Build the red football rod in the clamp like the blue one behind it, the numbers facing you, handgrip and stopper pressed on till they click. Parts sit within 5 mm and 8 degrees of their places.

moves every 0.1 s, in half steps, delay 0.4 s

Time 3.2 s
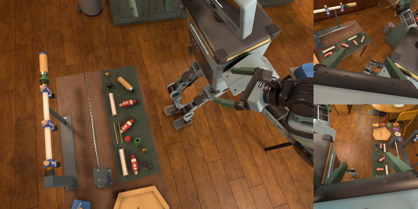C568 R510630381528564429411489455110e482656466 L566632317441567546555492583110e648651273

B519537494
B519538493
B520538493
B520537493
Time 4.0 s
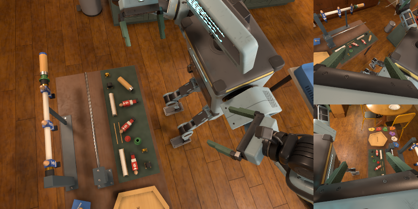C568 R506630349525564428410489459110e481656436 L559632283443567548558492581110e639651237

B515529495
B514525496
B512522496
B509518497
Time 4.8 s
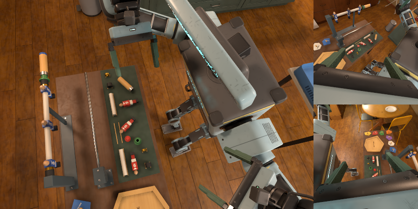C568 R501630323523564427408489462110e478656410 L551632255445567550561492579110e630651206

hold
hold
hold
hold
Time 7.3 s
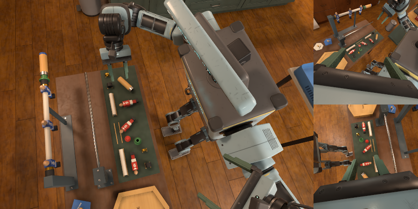C568 R480686348510587451405494470047e488683436 L551632252445567550561492579110e629651200

R479554528510502504500
R486534518508502502500
R494516508
hold
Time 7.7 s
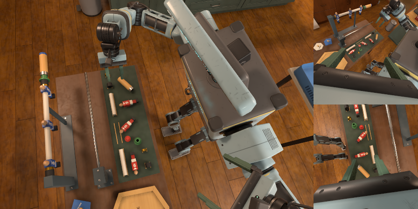C568 R473704357506592460404495473047e494688444 L551632252445567550561492579110e629651200

R500500500
hold
R500502502
R494518510
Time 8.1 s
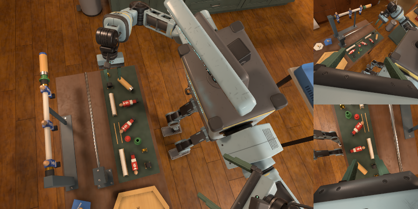C568 R470713361504594465403495474047e496690446 L551632252445567550561492579110e629651200

R488536520
R481558530
R475572537
R473578541
R473578543
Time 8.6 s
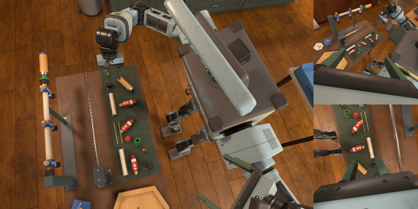C568 R469716363504594465403495474047e497690447 L551632251445567550561492579110e629651200

R473580543
R473580543e522504519
R477574539
R477566535
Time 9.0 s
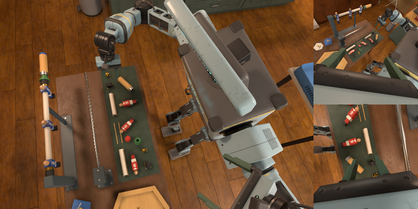C568 R464731371505594465404495474047e503693453 L551632252445567550561492579110e629651200

R481552528
R488538520
R494520510
hold
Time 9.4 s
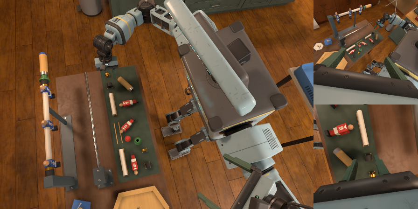C568 R459748380505594465404495474047e508695456 L551632252445567550561492579110e629651200

hold
hold
hold
R502518492
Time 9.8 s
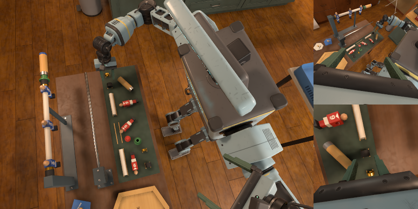C568 R457755383505594465404495474047e509697457 L551632252445567550561492579110e629651200

R504536484500502502500
R504540484
R502534486
R502532488
R502530490
R500518494
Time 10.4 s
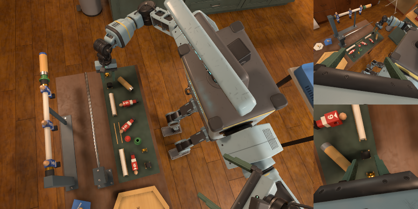C568 R457759382504594465403495475047e509698456 L551632252445567550561492579110e629651200

hold
hold
R500498500502500500480
hold
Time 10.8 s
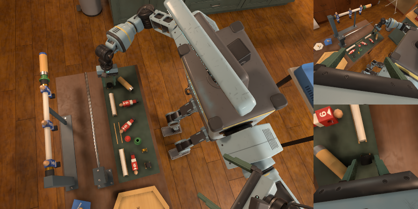C568 R458766379504594465403495475047e509702453 L551632252445567550561492579110e629651200

hold
hold
hold
hold
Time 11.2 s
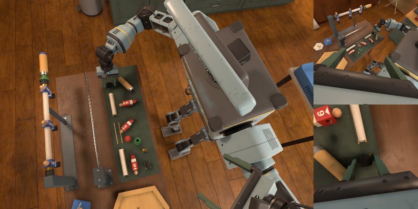C568 R458767379504594465403495475047e508702453 L551632252445567550561492579110e629651200

R500476500
R496450502
R480436512498500502500
R463436521498500506500
R445438531498500508500
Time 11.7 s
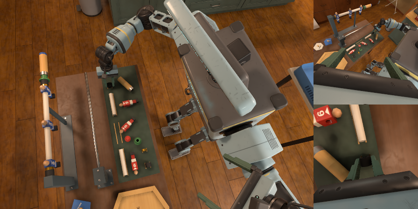C568 R458766379504594466403495475030e508702453 L551632252445567550561492579110e629651200

R435444536498498510500
R431448538498498510500
R431450536498500510500
R435456524498500510500
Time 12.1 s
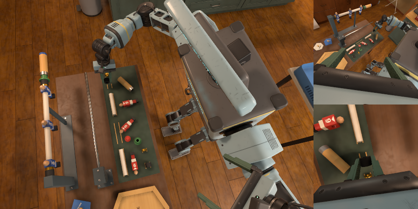C568 R453754381501594465403492475030e507698455 L551632252445567550561492579110e629651200

R442466511500500508500
R454482493
R464494481500500502500
R482500484
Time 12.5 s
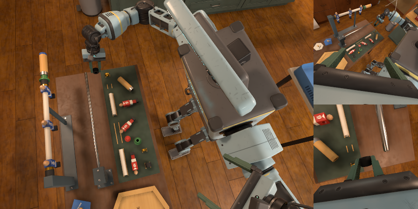C568 R438742389495593463404485474030e505694453 L551632252445567550561492579110e629651200

hold
R500500500
hold
hold
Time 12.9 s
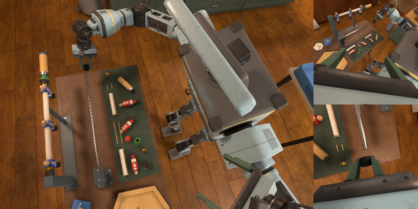C568 R428738388492593463405482474030e499695447 L551632252445567550561492579110e629651200

R502502492
R504500484
R504500484
R502500486
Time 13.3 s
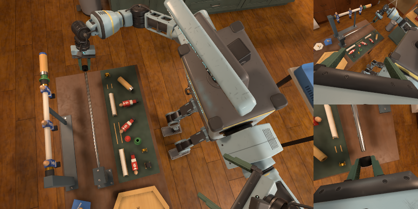C568 R427738388492593463405481474030e498695447 L551632252445567550561492579110e629651200

R502500488
R502500488
R502500488
R502500488
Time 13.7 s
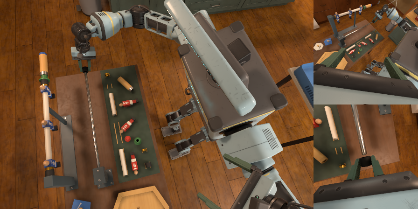C568 R428738385492593463405481474030e498695446 L551632252445567550561492579110e629651200

hold
hold
hold
R504500482
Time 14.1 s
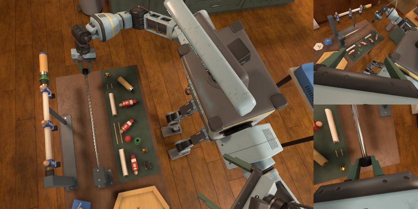C568 R428738383492593463405481474030e497696445 L551632252445567550561492579110e629651200

R509500464
R511500458
R509500464500500500515
R507500478
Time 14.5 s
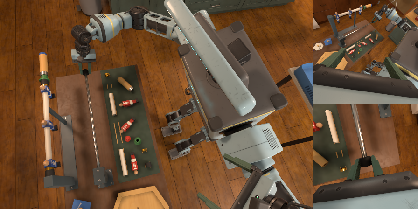C568 R429738382492593463405481474030e497696445 L551632252445567550561492579110e629651200

hold
hold
hold
hold
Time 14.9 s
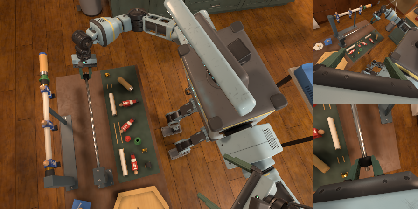C568 R431738374491593463405481474030e495697442 L551632251445567550561492579110e629651200

hold
R504478510
R509456522500500500497
R533452539500500498500
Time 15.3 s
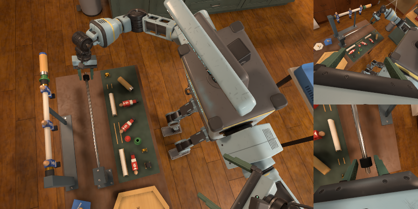C568 R431738373491593463405481475045e495697442 L551632252445567550561492579110e629651200

R559470551502500494500
R565504558502500492500
R557540559500500492500
R543564559500500490500
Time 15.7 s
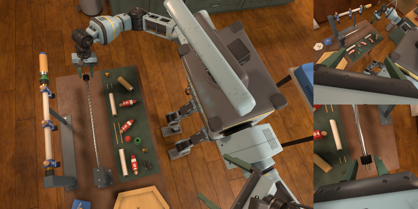C568 R432733375491593463405481475042e496695444 L550632252445567550561492579110e629651200

R533574555502500490500
R525576549502500490500
R519572544502500492500
R513558534502500494500
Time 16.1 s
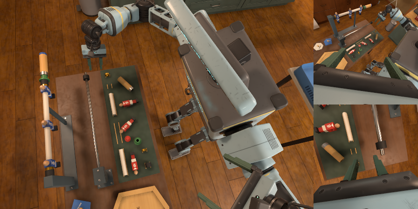C568 R444733387495593464404486475042e506691456 L551632252445567550561492579110e629651200

R509542524502500496500
R506522512
R502508504500500498500
hold
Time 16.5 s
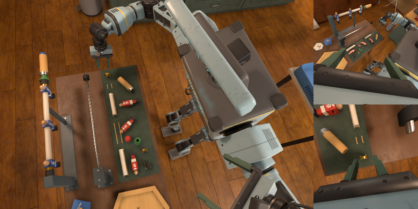C568 R450749398502594465404493474042e513691461 L551632252445567550561492579110e629651200

hold
R500518492
R500536486
R500540484
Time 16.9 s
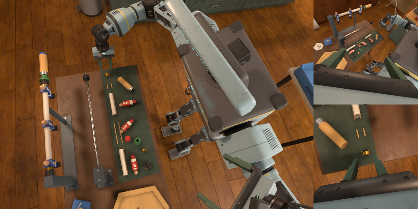C568 R452755402504594466404495474042e514692462 L551632252445567550561492579110e629651200

R500534486e494510492
R502532488
R500526490
R502518494
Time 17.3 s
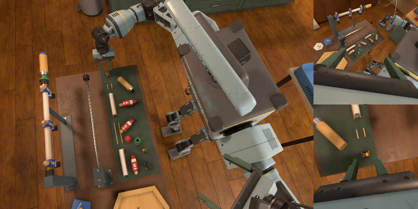C568 R452758400505594466403495474042e513694461 L551632252445567550561492579110e629651200

R500506498
hold
R500500500500498500460
R500500500500498500460
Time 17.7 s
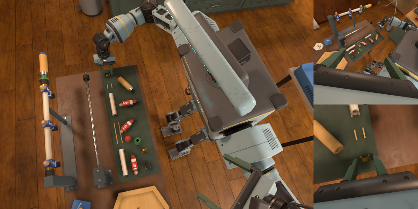C568 R452766397505594466403495474042e512697459 L551632252445567550561492579110e629651200

R500500500500500500461
hold
hold
hold
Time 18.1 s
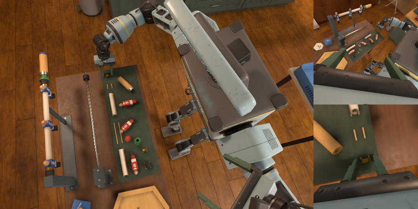C568 R452767397505594466404495474042e512697458 L551632252445567550561492579110e629651200

R500472500
R494442498500500502500
R474424493498500506500
R456422487498500508500
R438422481498500510500
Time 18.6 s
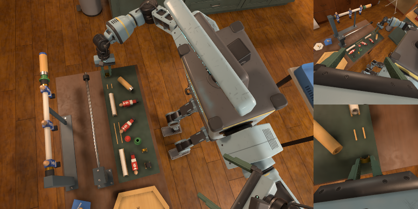C568 R452767397505594466404495474026e512697458 L551632252445567550561492579110e629651200

R431428476498500512500
R433440472496500514500
R441454471498500512500
R455474469
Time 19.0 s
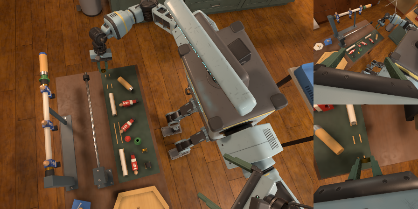C568 R447752396501594465404491474026e510694458 L551632252445567550561492579110e629651200

R465490469
R480500482
hold
hold
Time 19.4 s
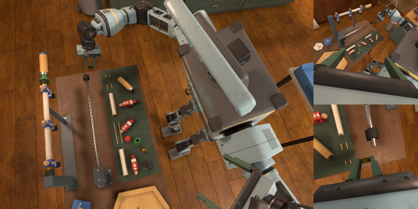C568 R434740391494593463405483474026e502694451 L550632252445567550561492579110e629651200

hold
R502500494
R502500490
R502500490
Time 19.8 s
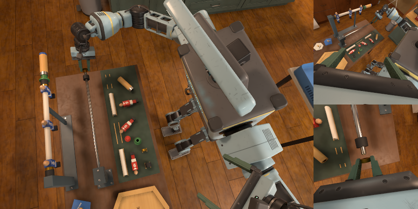C568 R428738386492593463405482474026e498695446 L550632251445567550561492579110e629651200

R502498490
R502500490
R502500488
R504500488
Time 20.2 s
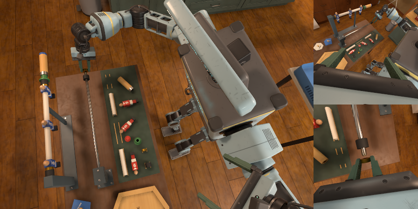C568 R428738385492593463405482474026e498695446 L551632252445567550561492579110e629651200

R504500490
R502500494
hold
hold
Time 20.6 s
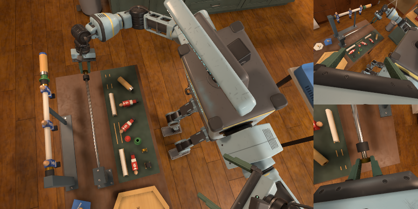C568 R428738383492593463405482474026e497695445 L551632252445567550561492579110e629651200

R502500488
R507500476
R507500472
R507500474500500500515
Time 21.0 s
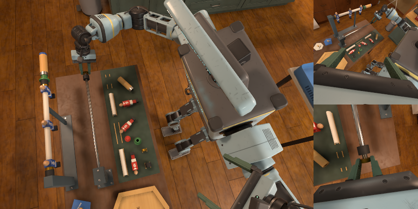C568 R429738381492593463405482474026e497696444 L551632252445567550561492579110e629651200

hold
R502500496
hold
hold
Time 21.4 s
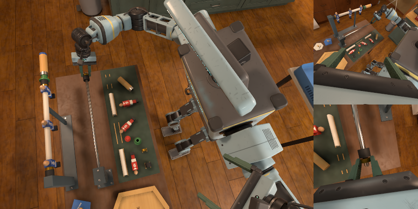C568 R430738377492593463405482474026e496696443 L551632252445567550561492579110e629651200

hold
hold
R502476510
R512454516500504498500
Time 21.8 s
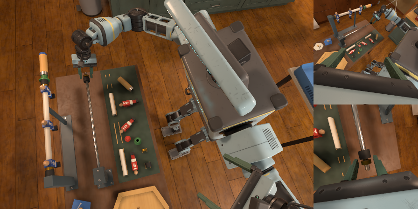C568 R431738375492593463405482474041e496697442 L551632252445567550561492579110e629651200

R538454503502522494500
R564470484504538488500
R577496472504540486500
R577516468504536488500
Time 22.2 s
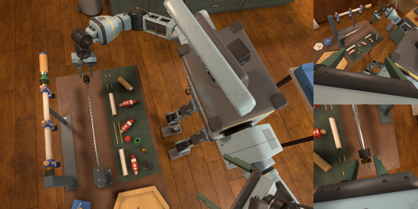C568 R431734376492593463405482475041e496696443 L550632252445567550561492579110e629651200

R569526470504540488500
R561526473504550488500
R561532473504558486500
R563536471504560486500
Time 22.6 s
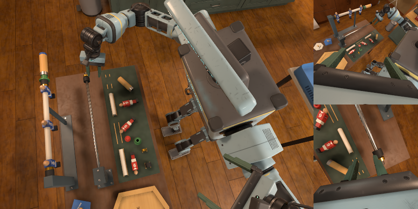C568 R445730373490594468401490499041e499693448 L551632252445567550561492579110e629651200

R569542470506560488500
R573544468506560490500
R575546466504562492500
R577548466504562494500
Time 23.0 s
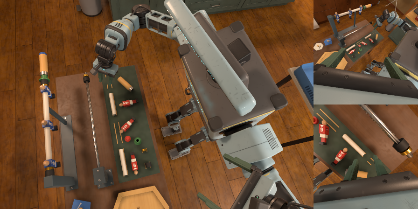C568 R459736367488596476407498537041e500696448 L551632252445567550561492579110e629651200

R575548468504558494500
R569544470502554496500e501548458
R555534475502544498500e503538464
R538524483502532500500
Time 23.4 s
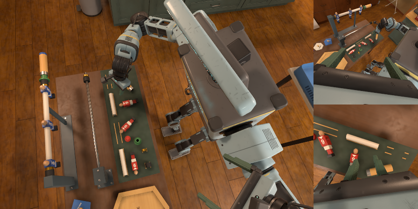C568 R475746360485598486433501574041e500704443 L551632252445567550561492579110e629651200

R520512490500516500500
hold
hold
hold
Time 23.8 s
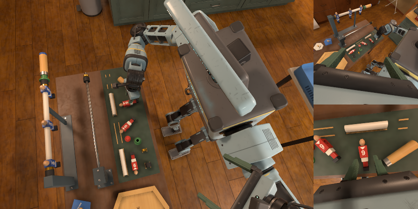C568 R487753354484598493461501592041e500715434 L551632252445567550561492579110e629651200

hold
R496520500
R492538498
R494542498500502500500
R494538498
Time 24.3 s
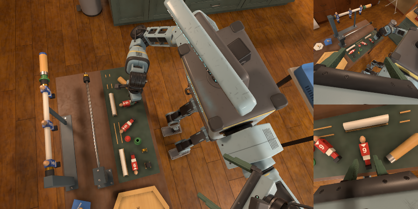C568 R490755353483598494468501595041e501717432 L551632252445567550561492579110e629651200

R494534500500500500500
R494530498
R498518500
hold
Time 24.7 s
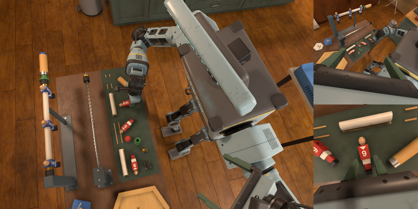C568 R489762353483598494469501595041e502718433 L551632252445567550561492579110e629651200

hold
R500500500500500500460
hold
hold
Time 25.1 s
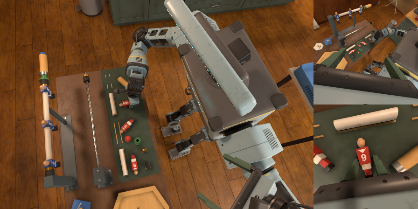C568 R488767353484598494468501595041e504720433 L551632252445567550561492579110e629651200

hold
hold
hold
R498470500
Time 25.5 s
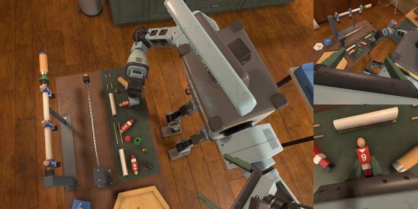C568 R488767353484598494468501595027e504720433 L551632252445567550561492579110e629651200

R494442506
R477438531498502508500
R457446559496502516500
R444456577496502520500
R436464583493502522500
R428468578493504524500
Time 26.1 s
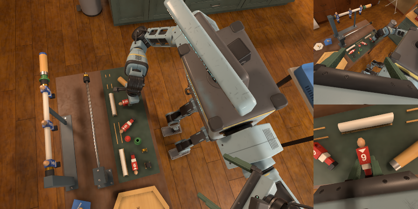C568 R487761353483598494468501595027e502718433 L551632252445567550561492579110e629651200

R418468574493504524500
R412472566493502524500
R409474560493502526500
R403474556493504526500
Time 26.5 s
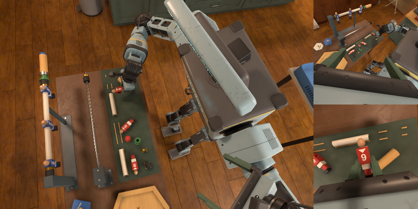C568 R476751368470595491470500595027e507707449 L551632252445567550561492579110e629651200

R401474550493504524500e512468520
R409478538493502522500
R417482524494502520500
R436492501
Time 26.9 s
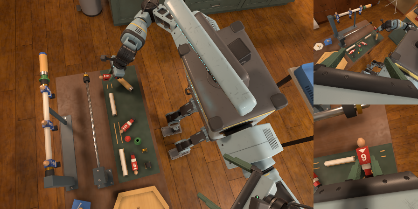C568 R457745383453587487472499596027e514695461 L551632252445567550561492579110e629651200

R456500483
R478502483
R494500492
R502498498500500502500
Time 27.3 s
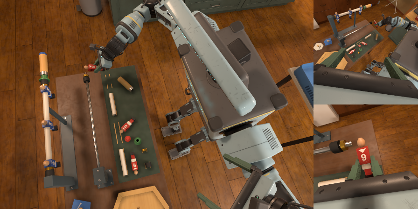C568 R437741391439578484474500597027e515691463 L551632252445567550561492579110e629651200

R502500500
hold
R500500500
R502500496
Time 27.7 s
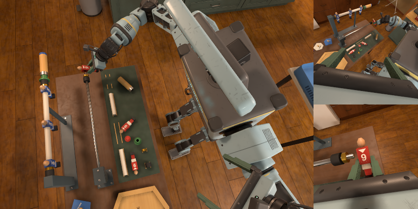C568 R431741389438577484474500597027e512695459 L550632251445567550561492579110e629651200

R502500490
R502500488
R502498488
R502500490
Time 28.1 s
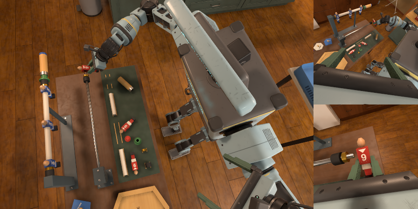C568 R431741389438577484474500597027e512695459 L551632252445567550561492579110e629651200

R502500490
R504500488
R504500488
R502500492
